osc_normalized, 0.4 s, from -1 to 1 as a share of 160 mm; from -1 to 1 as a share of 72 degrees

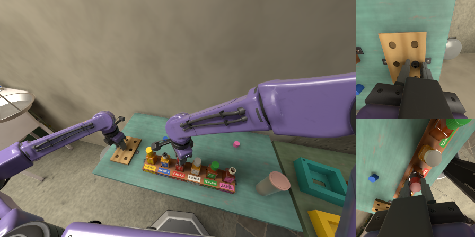R 360 18 878, 0 0 -100, -86 -50 0, 28. L 447 352 780, 0 0 -100, 35 94 0, 30. Base. Head 5 46. Camera 130 7 1361, 69 6 -72, 9 -100 0

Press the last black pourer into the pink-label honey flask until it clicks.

[-0.001, -0.004, 0.055, -0.001, 0.000, 0.003, -0.06, 0.001, 0.003, 0.049, 0.000, 0.000, 0.000, 0.87, 0.000, 0.000, 0.000, 0.000, 0.000]
